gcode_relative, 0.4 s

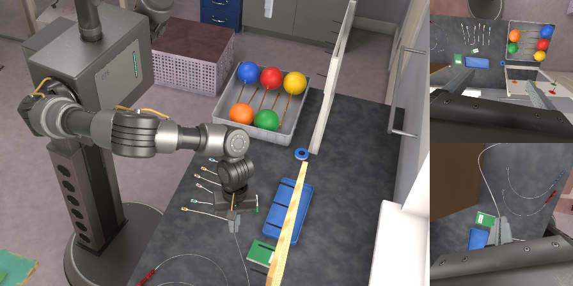R 631 -201 1085, 8 -12 -99, -83 -56 0, 1. L 478 350 1442, 0 0 -100, 0 100 0, 110. Base. Camera 946 -923 2234, -32 61 -72, 88 48 1

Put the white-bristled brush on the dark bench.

T1 G91 G1 X-30.1 Y42.5 Z-79.4 A-0.6 B-0.3 C0.9 S0.1
